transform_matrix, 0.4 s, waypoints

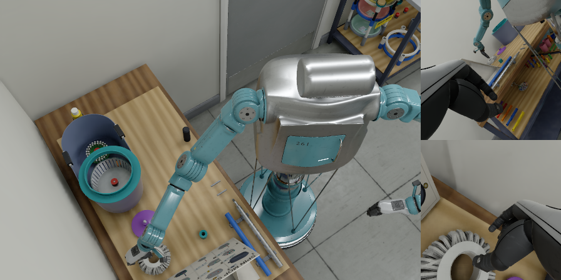R 422 -648 64, -3 10 -99, 33 -94 -11, 35, tips 15 13 125, 15 81 126, 7 44 74. L 300 241 208, 1 -34 -94, -7 94 -34, 2, tips 15 -34 124, 16 -59 125, 6 -44 74. Base. Camera 782 -355 1775, -46 -1 -89, 2 100 -2
right matrix: 0.945 0.325 -0.032 0.422 0.327 -0.940 0.101 -0.648 0.003 -0.106 -0.994 0.064; gripper: 0.035; thumb: 0.015 0.013 0.125; index: 0.015 0.081 0.126; middle: 0.007 0.044 0.074
left matrix: -0.997 -0.070 0.015 0.300 -0.071 0.939 -0.336 0.241 0.010 -0.336 -0.942 0.208; gripper: 0.002; thumb: 0.015 -0.034 0.124; index: 0.016 -0.059 0.125; middle: 0.006 -0.044 0.074
base: 0.000 0.000 0.000

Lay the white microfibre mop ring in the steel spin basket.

right matrix: 0.945 0.326 -0.031 0.421 0.327 -0.940 0.099 -0.647 0.003 -0.104 -0.995 0.039; gripper: 0.031; thumb: 0.015 0.015 0.125; index: 0.015 0.079 0.126; middle: 0.007 0.043 0.074
left thumb: 0.015 -0.035 0.124; index: 0.015 -0.059 0.125
